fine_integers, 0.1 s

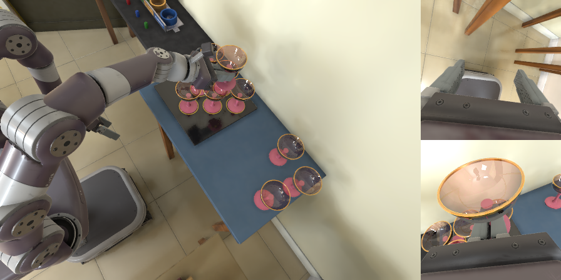R 694 -72 993, 87 -24 -43, -27 -96 0, 9. L 304 154 628, 40 -33 -85, 6 -92 39, 94. Base. Camera 367 -372 1515, 28 27 -92, 82 -56 9
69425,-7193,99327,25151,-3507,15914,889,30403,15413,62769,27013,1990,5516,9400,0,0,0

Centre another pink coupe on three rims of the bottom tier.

69939,-5167,99101,25195,-3325,16064,602,30399,15395,62771,27007,1988,5510,9400,-19,-20,-1
